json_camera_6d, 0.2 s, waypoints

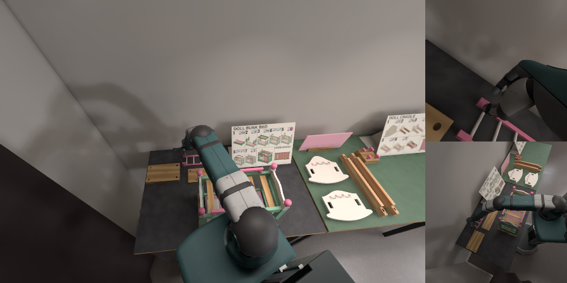R -198 67 1203, -20 67 72, -14 -74 66, 14, tips 15 26 124, 15 67 125, 6 44 75. Base. Camera 1050, 0 -64 -77
{"arm": {"position": [-0.198, 0.067, 1.203], "rotation": [-0.970, -0.036, -0.242, -0.136, -0.743, 0.656], "gripper": 0.014, "thumb": [0.015, 0.026, 0.124], "index": [0.015, 0.067, 0.125], "middle": [0.006, 0.044, 0.075]}, "base": [0.000, 0.000, 0.000]}

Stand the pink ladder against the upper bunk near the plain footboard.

{"arm": {"position": [-0.205, 0.075, 1.227], "rotation": [-0.962, -0.105, -0.253, -0.085, -0.765, 0.639], "gripper": 0.014, "thumb": [0.015, 0.026, 0.124], "index": [0.015, 0.067, 0.125], "middle": [0.006, 0.044, 0.074]}, "base": [0.000, 0.000, 0.000]}
